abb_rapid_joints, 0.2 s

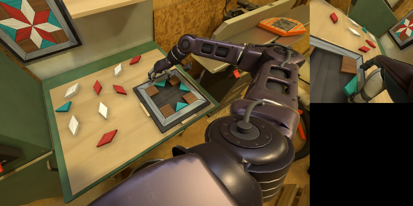R joints 59 76 -69 103 105 -54 -43, 446 -281 72, 0 0 -100, 51 86 0, 69, tips 13 1 105, 20 81 107, 5 84 105, -8 34 56, -18 33 50. Torso joints 559. Base. Head -32 58. Camera 109 -40 525, 45 -28 -85, -53 -85 0
MoveAbsJ [59.1,76.0,-68.7,102.6,105.3,-53.6,-43.2], vmax, fine, tool0;
g_MoveTo 69.0;
Set_thumb [12.8,1.0,104.8];
Set_index [19.6,81.0,106.8];
Set_middle [5.4,84.3,104.9];
Set_ring [-8.4,33.9,55.8];
Set_little [-18.2,32.6,50.2];
Set_torso [558.6];
Set_base [0.0,0.0,0.0];
Set_head [-31.9,58.1];

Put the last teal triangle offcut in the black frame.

MoveAbsJ [64.6,70.7,-73.3,105.4,99.5,-52.6,-33.8], vmax, fine, tool0;
g_MoveTo 65.5;
Set_thumb [12.8,0.3,104.3];
Set_index [19.8,79.6,105.1];
Set_middle [5.1,78.8,105.0];
Set_ring [-8.5,34.2,55.4];
Set_little [-17.9,32.5,49.7];
